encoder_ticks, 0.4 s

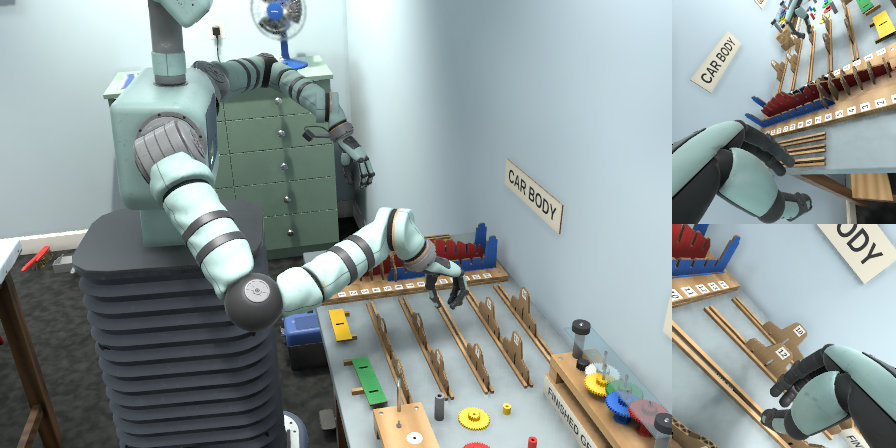R joints 28 49 -25 103 58 -80 55, 523 -281 68, 2 1 -100, 100 8 2, 13, tips 13 26 104, 18 52 106, 3 52 106. L joints 52 78 -59 129 78 -53 38, 407 192 137, 0 0 -100, -70 71 0, 30, tips 12 -18 105, 18 -60 106, 4 -61 105. Torso joints 286. Base. Camera 265 -1310 751, 5 90 -43, 100 -8 -5
2365,2602,1767,3223,2702,1143,2678,13,13,26,104,18,52,106,3,52,106,2636,2937,1374,3511,2930,1443,2478,30,12,-18,105,18,-60,106,4,-61,105,286,0,0,2048

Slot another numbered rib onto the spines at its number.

2366,2667,1807,3081,2784,1280,2480,14,13,26,105,18,53,106,3,52,106,2637,2937,1374,3511,2931,1443,2478,30,12,-18,105,18,-60,106,4,-61,105,286,0,0,2048
